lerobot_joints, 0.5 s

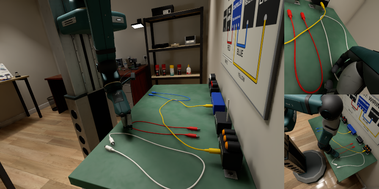R joints 32 81 116 -48 12, 378 -171 17, -3 16 -99, 75 -65 -13, 11, tips 17 27 106, 18 63 106, 6 44 73. Torso joints 936. Base. Camera 716 -506 298, -58 75 -33, 81 57 -12
{"j1.pos": 31.8, "j2.pos": 81.2, "j3.pos": 116.4, "j4.pos": -47.5, "j5.pos": 11.8, "grip.pos": 11, "thumb_x.pos": 17.1, "thumb_y.pos": 27.4, "thumb_z.pos": 106.1, "index_x.pos": 17.9, "index_y.pos": 62.9, "index_z.pos": 106.4, "middle_x.pos": 6.1, "middle_y.pos": 43.7, "middle_z.pos": 73.4, "t1.pos": 936.1, "forward.pos": 0.0, "left.pos": 0.0, "turn_left.pos": 0.0}

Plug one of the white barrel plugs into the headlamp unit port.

{"j1.pos": 31.9, "j2.pos": 84.2, "j3.pos": 113.3, "j4.pos": -47.0, "j5.pos": 13.3, "grip.pos": 10, "thumb_x.pos": 17.6, "thumb_y.pos": 28.9, "thumb_z.pos": 106.6, "index_x.pos": 17.8, "index_y.pos": 65.4, "index_z.pos": 108.1, "middle_x.pos": 6.0, "middle_y.pos": 43.7, "middle_z.pos": 74.7, "t1.pos": 936.1, "forward.pos": 0.0, "left.pos": 0.0, "turn_left.pos": 0.0}
